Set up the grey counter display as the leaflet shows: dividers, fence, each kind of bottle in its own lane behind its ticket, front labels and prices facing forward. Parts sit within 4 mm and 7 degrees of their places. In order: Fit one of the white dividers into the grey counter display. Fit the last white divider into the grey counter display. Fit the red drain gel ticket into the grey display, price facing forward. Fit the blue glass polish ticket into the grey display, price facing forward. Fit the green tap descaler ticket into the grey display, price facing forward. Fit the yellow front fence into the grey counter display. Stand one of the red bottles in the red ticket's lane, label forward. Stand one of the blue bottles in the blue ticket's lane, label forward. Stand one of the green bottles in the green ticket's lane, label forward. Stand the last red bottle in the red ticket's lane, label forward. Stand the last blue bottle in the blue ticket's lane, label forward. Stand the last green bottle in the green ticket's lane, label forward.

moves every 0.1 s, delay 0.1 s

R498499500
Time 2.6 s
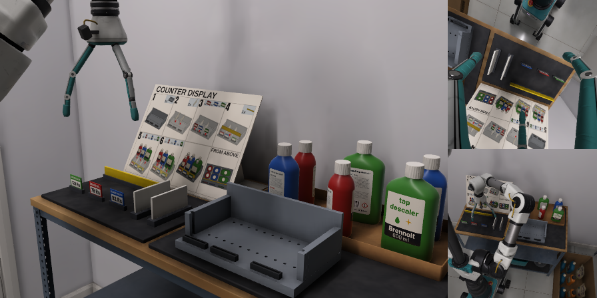C515 R435543500500600500433500574175t500404700i583548700m417548700e465447418

B499505505
B497517517
B495529529
B494533532
B496525523
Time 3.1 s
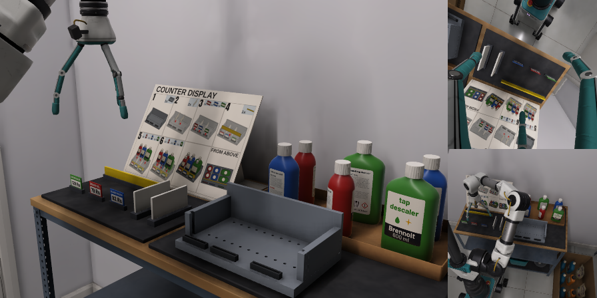C515 R421543510499600500428500569175t500404700i583548700m417548700e455447433

hold
hold
hold
hold
hold
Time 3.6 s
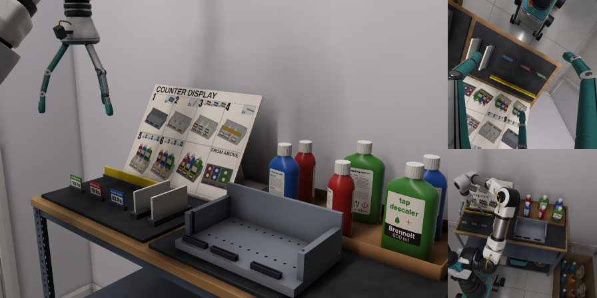C515 R419543512500600500427499568175t500404700i583548700m417548700e455447433

hold
R495500503
hold
hold
hold
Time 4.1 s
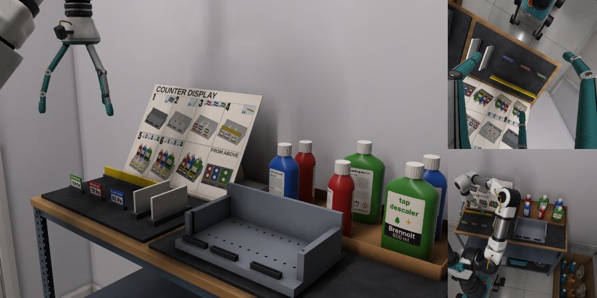C515 R417543513500600500427500568175t500404700i583548700m417548700e453447434

hold
R502489498500495500500t500504500i496498500m504498500 B500500500
R504479497500489500500t500510500i491495500m508495500
R510474495500479500500t500512500i490494500m510494500
R514477493500470500500t500511500i491494500m510495500
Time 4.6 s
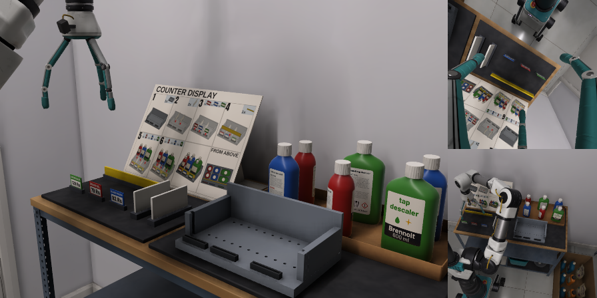C515 R419537512500600500419500559159t500414700i574543700m425543700e455447432

R519484492500464500500t500511500i491495500m510495500
R521489492500461500500t500511500i490495500m509495500
R521496491500460499500t500511500i490495500m509494500
R521502491500459499500t500511500i491494500m509494500
R521510490500459499500t500511500i491494500m509494500e523519492
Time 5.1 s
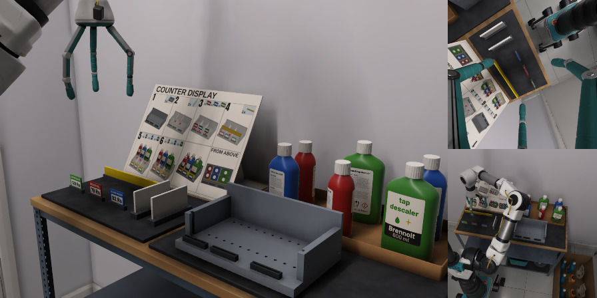C515 R428533508500600500400500510127t500430700i561535700m439535700e464452428

R521515491500459500500t500511500i490494500m510495500
R521521490500459500500t500511500i490495500m510495500
R520525491500459500500t500511500i490495500m510494500
R521527491500459499500t500511500i490494500m510494500
R520528491500460499500t500512500i490494500m510494500
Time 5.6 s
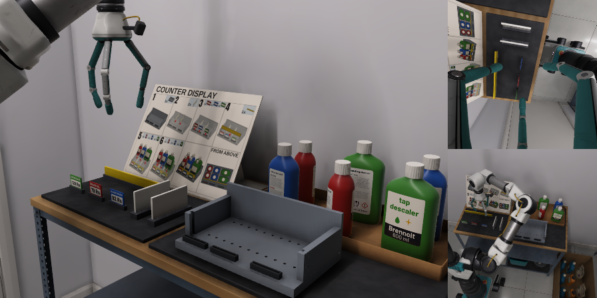C515 R439543504500600500418500443087t500451700i543525700m456525700e477465423

R520527490500460499500t500512500i490494500m510494500e520525490
R521527490500459500500t500512500i489494500m510494500e518524489
R521527491500459500500t500512500i489494500m511494500
R521528491500459500500t500513500i489494500m511494500
R521528491500459499500t500512500i489494500m511494500
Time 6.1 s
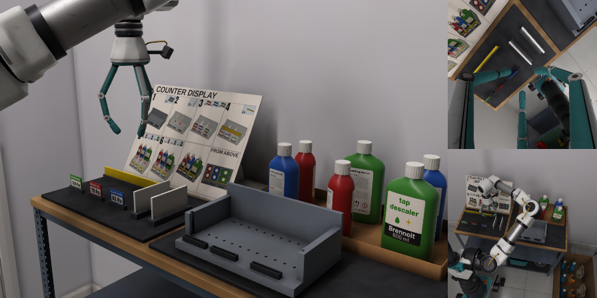C515 R449556499500600500468500405048t500471700i527516700m473516700e485476418

R521527491500459499500t500506500i495497500m505497500
R521527491500459499500t500503500i495497500m505497500
R521527491500459500500t500505498i494496498m506496498e513524486
R521528490500459500500t500501500i498499500m502499500e512524485
R521527490500460500500t500499500e510522486
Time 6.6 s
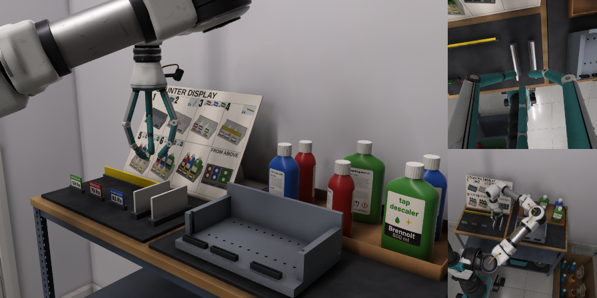C515 R459569495500600500531500405026t500481699i517510699m483510699e491487413

R520526490500461500500m499501501e509521486
R519525492500464500500
R514524494500471500500
R509522496500480499500
R504514498500489499500
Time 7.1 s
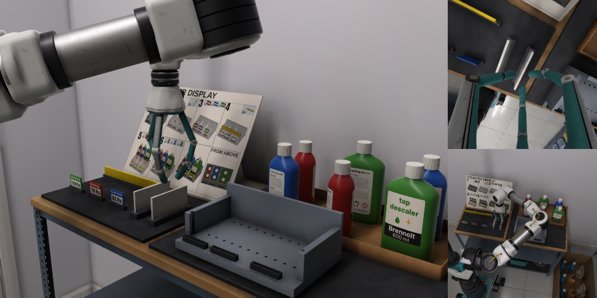C515 R467581492500600500573500432030t500479699i518511700m482511700e494495408

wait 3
R498499500
hold
R497499500
R497498500
R497498500
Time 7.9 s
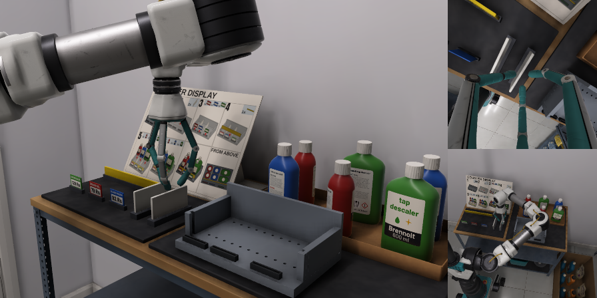C515 R468583491500600500576500435030t500479699i518511700m482511700e495496408

hold
hold
hold
R498508501t500505500i495497500m505497500
R497517502
R497522502t500505500i495497500m505497500
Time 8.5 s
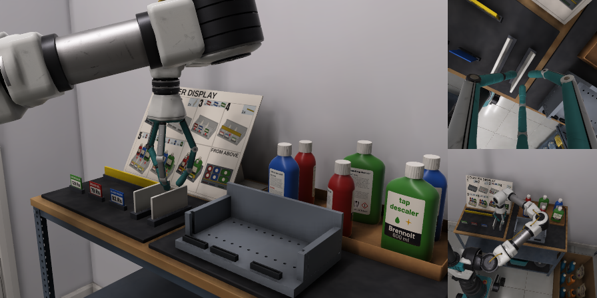C515 R467585492500600500576500435022t500483699i515509700m485509700e495497409

R498519502t500505500i495497500m505497500
R498511500t500505500i495497500m505497500
R498505500t500505500i495497500m505497500
Rt500505500i495497500m505497500
Rt500499500i495497500m501499500
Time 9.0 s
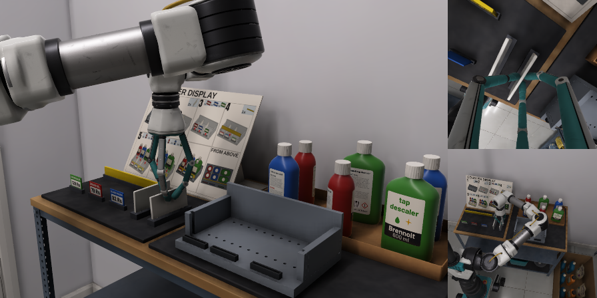C515 R467591492500600500576500435008t500489700i508505700m492505700e495500410

Ri494496499
Rt500505499i495496498m505496498
Rt500513496i489493494m513492494
Rt500518493i482489490m520488490
Rt500518493i480487489m520487490
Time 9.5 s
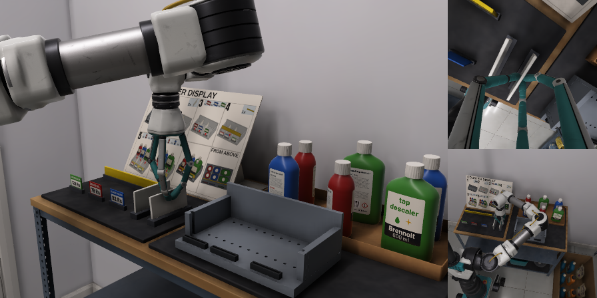C515 R467591492500600500576500435002t500490699i504504699m495504699e495500410

Ri481487490
hold
Ri482487490
hold
R499497500
R499491500
R499483499
R502471496
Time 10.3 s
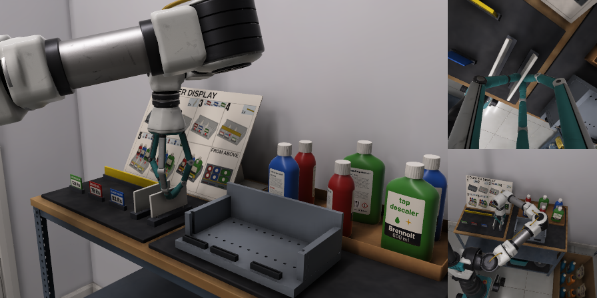C515 R467588492500600500576500435001t500490699i503504699m495504699e495499410

R507461491e500485481
R519457482e501486468
R530458472500500500500e501490458
R539460464e501496451
R544462460i483486491e499498450
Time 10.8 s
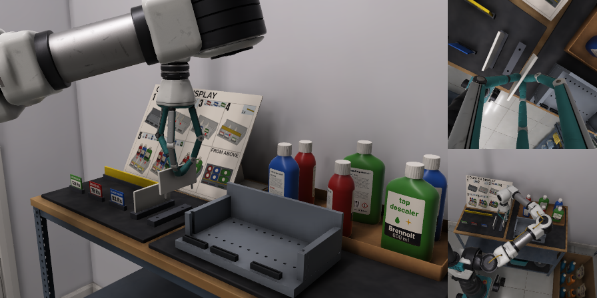C515 R477571483500600500576500434001t500490699i503504699m495504699e495494396

R546467458e498502449
R548474456e497507451
R550479455e496510454
R551482454e495512457
R550483454e493509461
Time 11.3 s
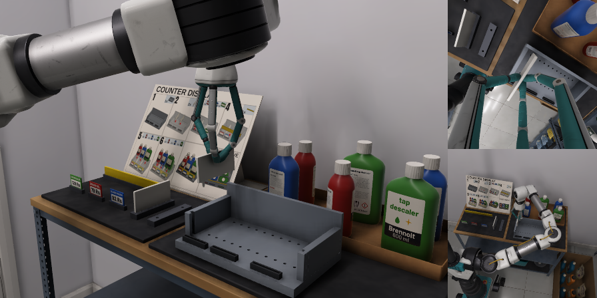C515 R497560465500600501576501435001t500490699i504504699m495504699e493495378

R548485455
R542494460
R535504468
R523522478
R514536487
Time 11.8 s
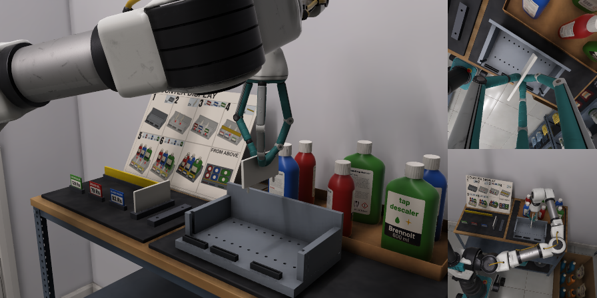C515 R517559446500600500576501434001t500490699i504504699m495504699e490501362

R505550494
R501555498e500515494
R498550500
R498537500m520488491
R498521500
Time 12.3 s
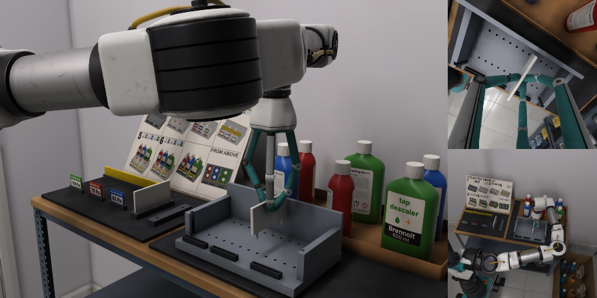C515 R519581444500600500576500434001t500490699i504504699m495504699e490507360

hold
Ri482488490
hold
hold
hold
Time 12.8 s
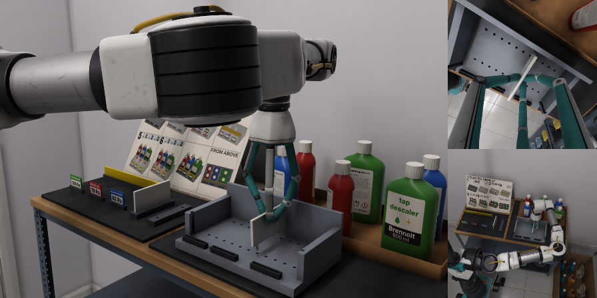C515 R519584444500600500576500434001t500491699i504504699m495504699e490508360

hold
hold
R499498500
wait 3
R499499501501500502500
R501500501502500505500
R502502502502500506500
R502503501
R500504501
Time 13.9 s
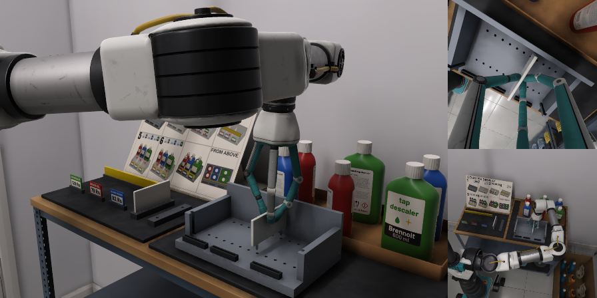C515 R520585445495600502575505435001t500491699i504504699m495504699e491509360

R499504500
R498504500
R498504500
R498504500
R498504500
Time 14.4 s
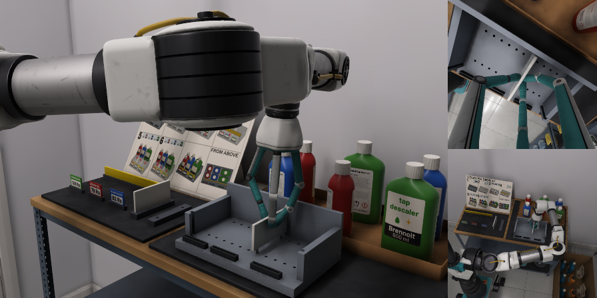C515 R520587445494600502575506435001t500491699i504504699m495504699e491509360

R499505500
R499505500
R499503500
R498501500
hold
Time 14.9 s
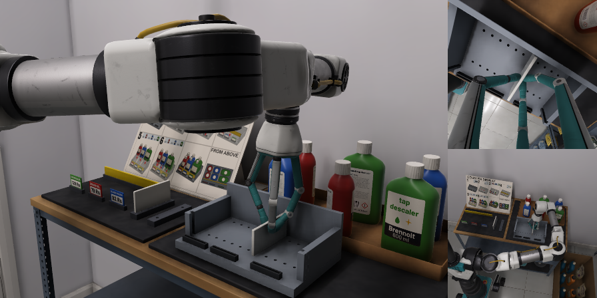C515 R520589445494600502575506435001t500491699i504504699m495504699e491510361

hold
Rt500497498i504502499m495501499
hold
Rt500497499i504502499m495500499
Rt500494500i504502499m494500499
Rt500492501i506504500m493502500
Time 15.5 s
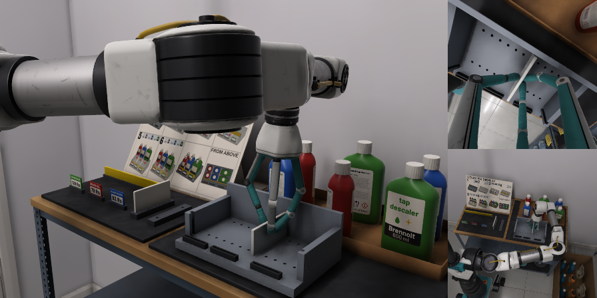C515 R520590445494600502575506435010t500487697i508506697m491505698e491510361

Rt500493502i508504502m492505502
Rt500496502i509504502m493506502
hold
hold
hold
